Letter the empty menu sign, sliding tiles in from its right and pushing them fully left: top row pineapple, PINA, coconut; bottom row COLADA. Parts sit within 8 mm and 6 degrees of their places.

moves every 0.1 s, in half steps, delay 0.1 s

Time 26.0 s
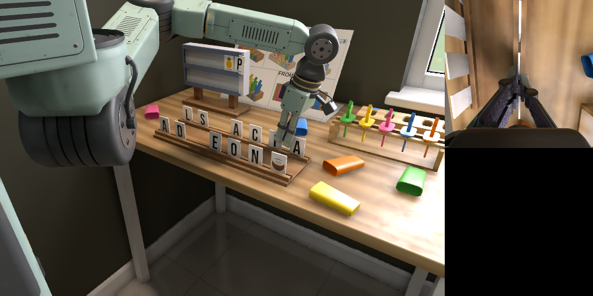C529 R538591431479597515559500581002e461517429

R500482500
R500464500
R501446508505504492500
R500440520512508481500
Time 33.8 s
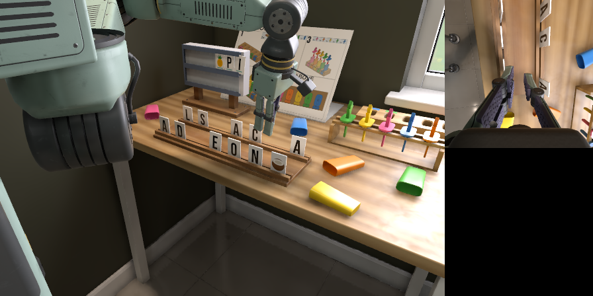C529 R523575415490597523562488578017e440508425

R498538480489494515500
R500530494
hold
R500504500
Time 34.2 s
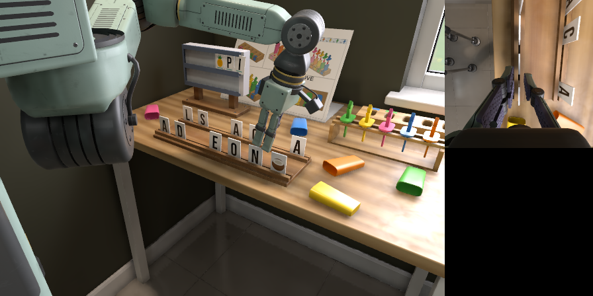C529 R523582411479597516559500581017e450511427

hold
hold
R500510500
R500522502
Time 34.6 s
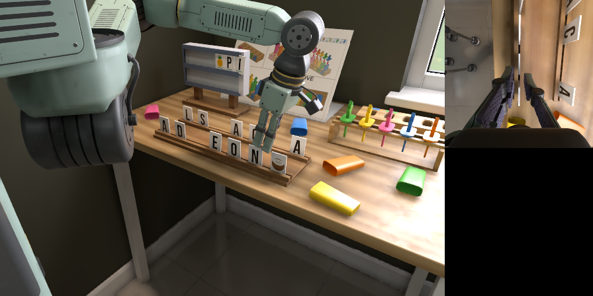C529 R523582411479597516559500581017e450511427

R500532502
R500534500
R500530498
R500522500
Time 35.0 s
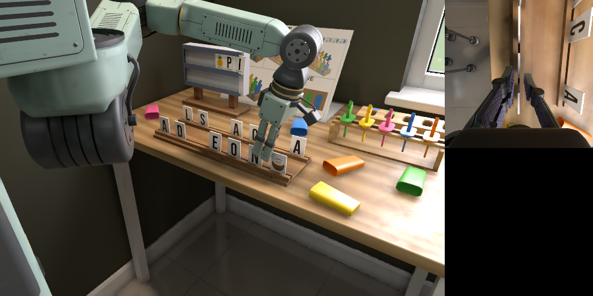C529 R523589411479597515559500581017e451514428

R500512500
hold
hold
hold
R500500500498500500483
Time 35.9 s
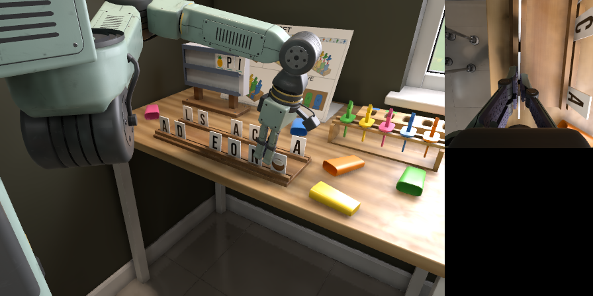C529 R523591411479597515559500581002e451516429

hold
hold
hold
R500488500
R500470500
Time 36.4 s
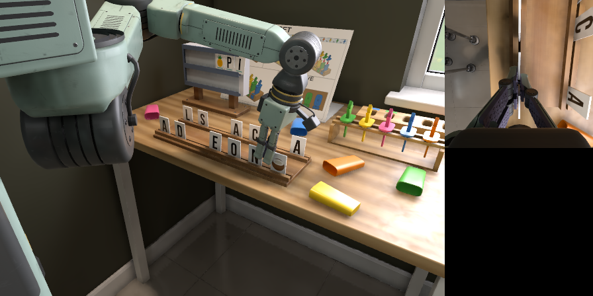C529 R523591411479597515559500581002e451516429

R500452506504500496500
R503440518511502487500
R509438537522508470500
R513450561534514449500
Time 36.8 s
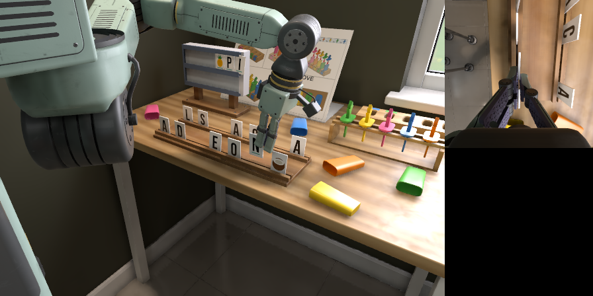C529 R523582412484597518559495580002e447511427

R517458583539516441500
R516456601538518447500
R513456609529516463500
R510458616520512478500
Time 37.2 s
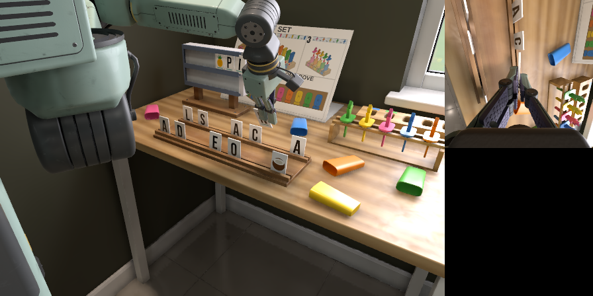C529 R527572429522588542558454567002e425512422

R508458620511510491500
R506460620504508502500
R506464622497502512500e533496513
R506470620486496521500e566486523
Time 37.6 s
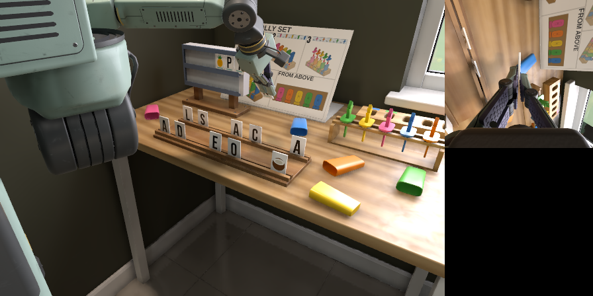C529 R528563454533582547559443558002e418515420

R507478608477490532500e601476528
R505488588471482539500
R506494570469478543500
R505496560471478543500
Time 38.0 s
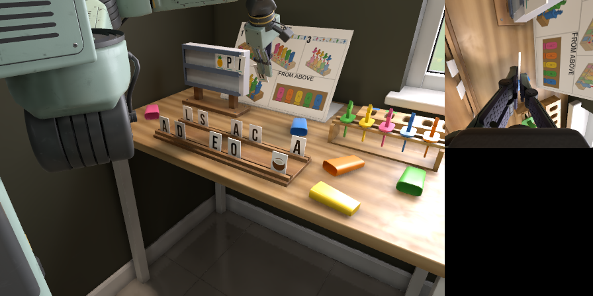C529 R529558476512593534564466569002e437512426

R500498552475480540500
R494498543483484534500
R483498532492490521500
R478500522
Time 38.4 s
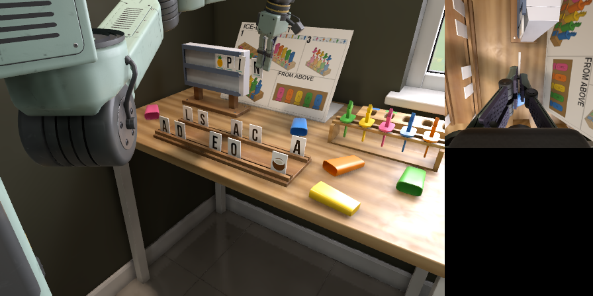C529 R529557488482597515558498581002e467511427

R483500511
hold
hold
hold
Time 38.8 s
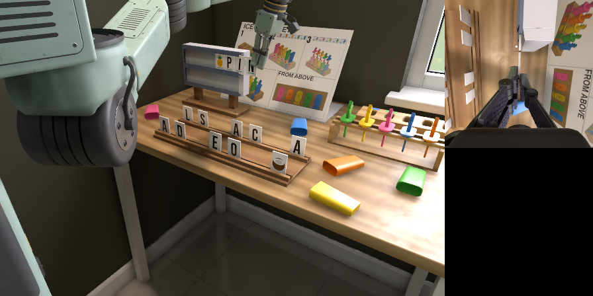C529 R526557491478597515557500582002e469512427

hold
R498502502
R494502504
R490500505
R491500507
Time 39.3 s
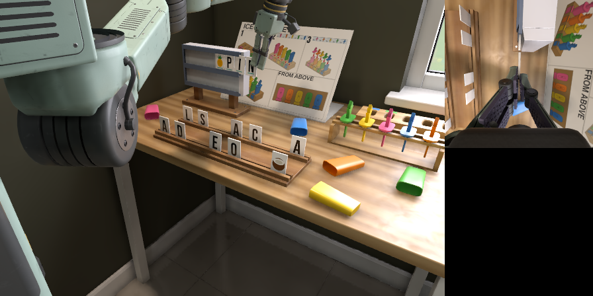C529 R526557491478596515557500582002e469512427

R491500507
R491500507
R491500507
R491500507
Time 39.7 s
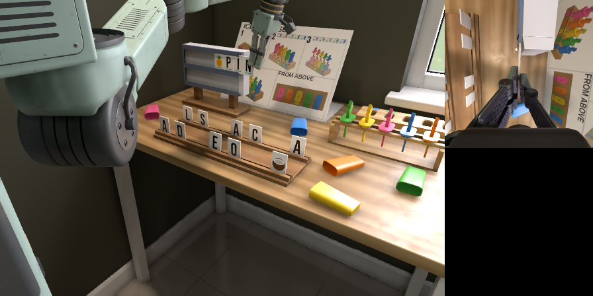C529 R524557493478597515557500582002e468512427

R491500507
R491500507
R491500507
R491500507
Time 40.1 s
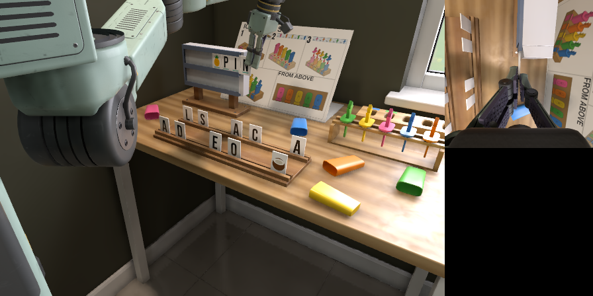C529 R521557494478597515557500582002e467512427

R491500507
R491500507
R491500507
R491500507
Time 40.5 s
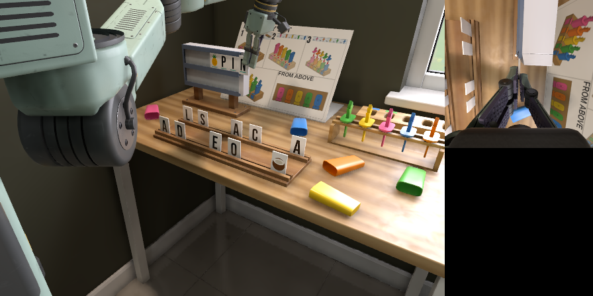C529 R520557495478597515557500582002e466512427

R489500507
R489500507
R491500507
R491500507
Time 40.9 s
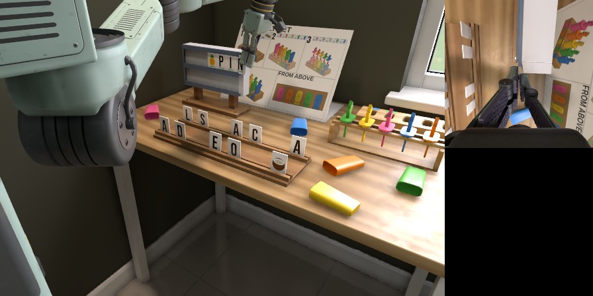C529 R517557497479597515557500582002e465512427

hold
hold
R498500502500500500511
hold
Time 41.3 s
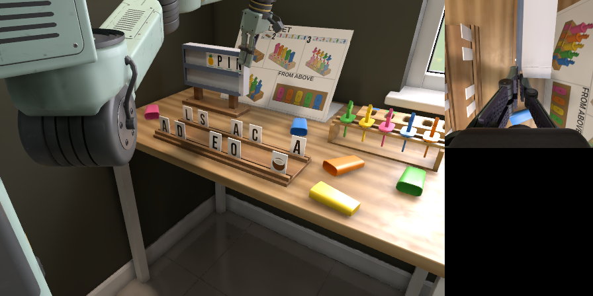C529 R517557498479597515557500582002e465512427

hold
hold
hold
hold
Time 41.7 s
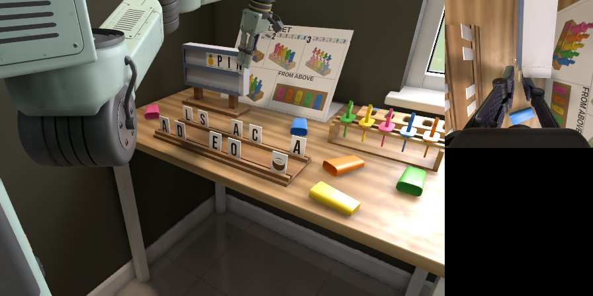C529 R517557498479597514557500582016e465512427

R500502500
R511502493
R525502482502500498500
R532506471507498489500
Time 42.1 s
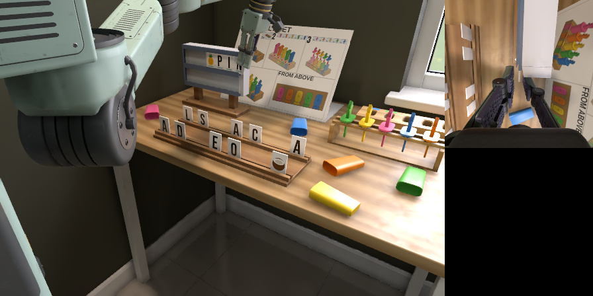C529 R517557497479597515557500582016e465512427

R525510466516494479500
R505518467523490464500
R487524469528490454500
R479532460526494454500
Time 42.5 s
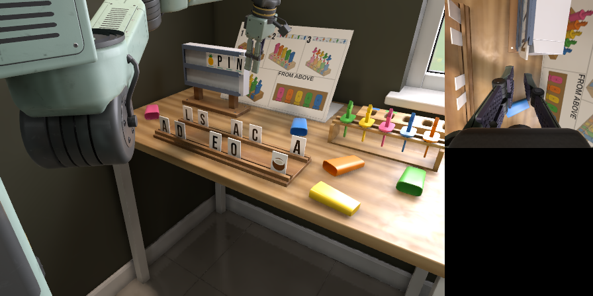C529 R522559491492597525553483583017e451511427

R482542431521506466500
R484552405515516483500e391528473
R487550397506524501500
R487550393495522516500
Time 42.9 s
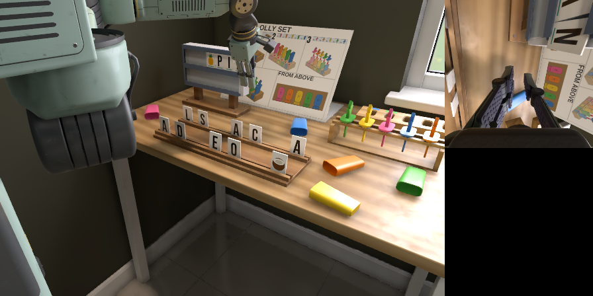C529 R518568477516590540548457577017e423515422

R486542399481510534500
R482532409470500545500
R484520429466490547500
R486518451469488541500
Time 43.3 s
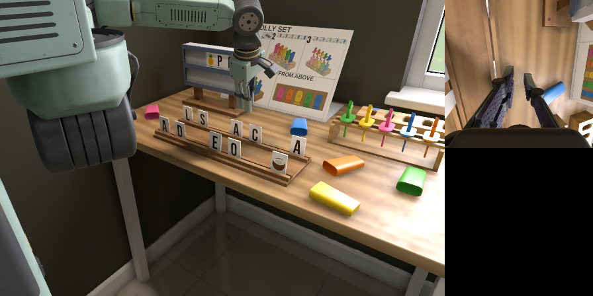C529 R515577456500595530562476575017e426512422

R492522475482492526500
R497524490491496513500
R500514498
hold
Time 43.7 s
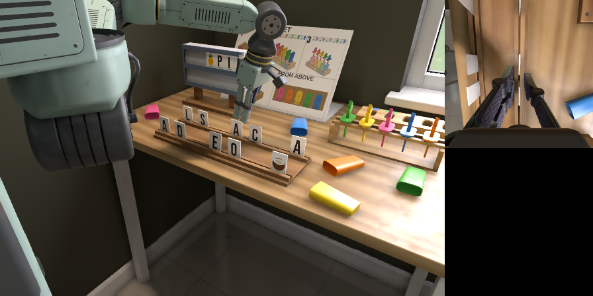C529 R513582449479597515559500581017e437511426

hold
R500510500
R500522500
R500534500
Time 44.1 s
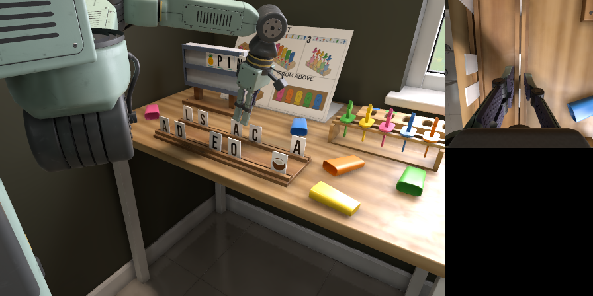C529 R513583449479597515559501581017e437512426

R502536502
R502530500
R500522500
hold
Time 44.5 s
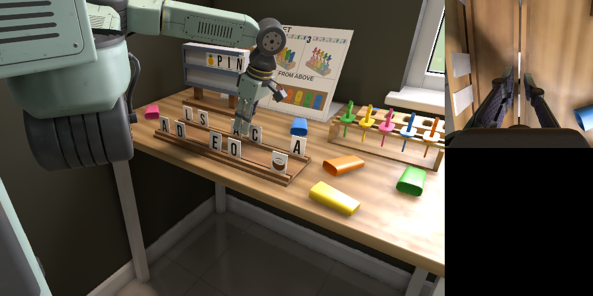C529 R513590449479597515559501581017e438515427

hold
R500500500
hold
R500500500500500500483
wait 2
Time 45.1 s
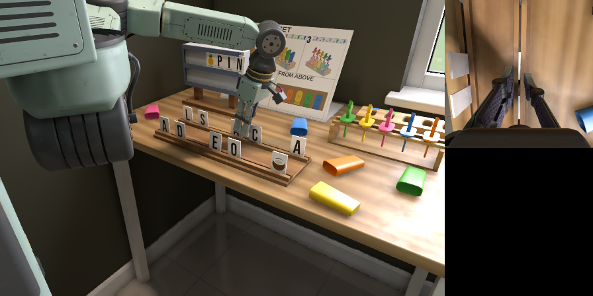C529 R513591449479597515559500581016e438516427

hold
hold
hold
R500498500
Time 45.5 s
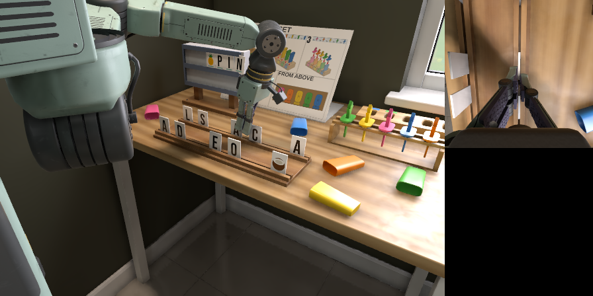C529 R513591449479597515559500581002e438516427

R500484500
R500464500502500498500
R500446506505500494500
R503442516513502485500
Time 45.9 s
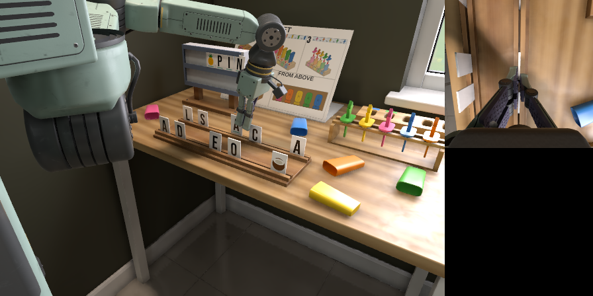C529 R513586449480597516559499581002e437514426

R509460535529506465500
R517476555544508450500
R528466574542510450500
R539450585529510465500
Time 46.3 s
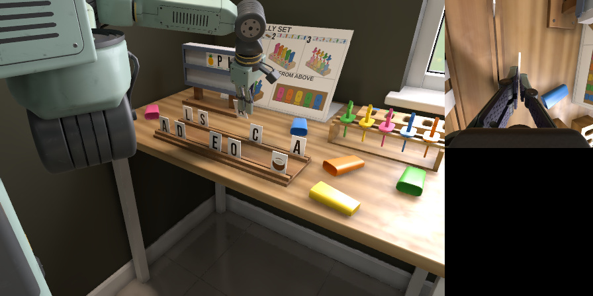C529 R515578458506592538558465574002e425511422

R545442587511506489500
R545440585495502510500
R538446573480496526500
R531458558471490533500
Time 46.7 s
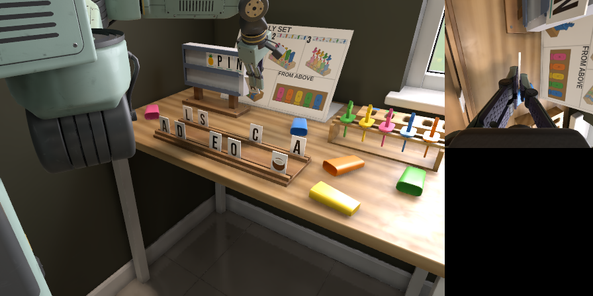C529 R524565476511591541559461571002e428511423

R524464550469488537500
R518472543473490534500
R509476537477490532500
R492486529486494521500
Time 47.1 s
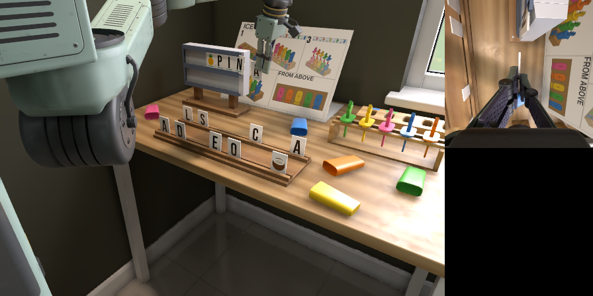C529 R529558487486597519559493581002e459509427

R480494524
R481500514
R490500505
hold
